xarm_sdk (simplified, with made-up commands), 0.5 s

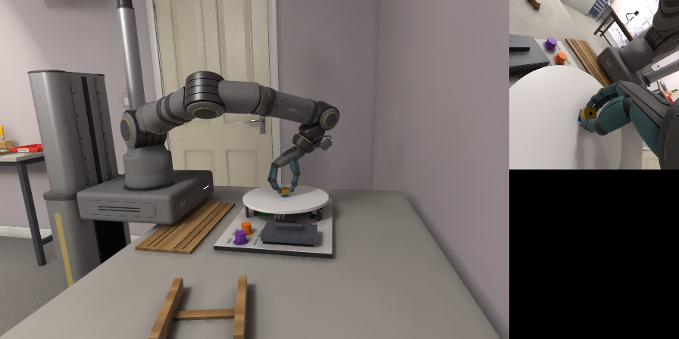R 439 42 80, 0 0 -100, -97 -25 0, 21, tips 13 22 104, 20 55 105, 6 56 105. Base. Camera 570 -766 319, -25 94 -22, 97 25 -5
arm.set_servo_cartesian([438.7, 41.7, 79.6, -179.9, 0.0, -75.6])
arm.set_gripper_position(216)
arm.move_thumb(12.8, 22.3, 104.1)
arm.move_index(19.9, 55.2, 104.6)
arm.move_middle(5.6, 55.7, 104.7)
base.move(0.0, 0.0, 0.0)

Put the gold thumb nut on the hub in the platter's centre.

arm.set_servo_cartesian([438.4, 41.5, 74.4, -179.9, 0.0, -78.6])
arm.set_gripper_position(63)
arm.move_thumb(14.7, 39.3, 99.1)
arm.move_index(18.7, 47.6, 102.2)
arm.move_middle(5.3, 48.0, 101.9)
base.move(0.1, 0.0, 0.0)
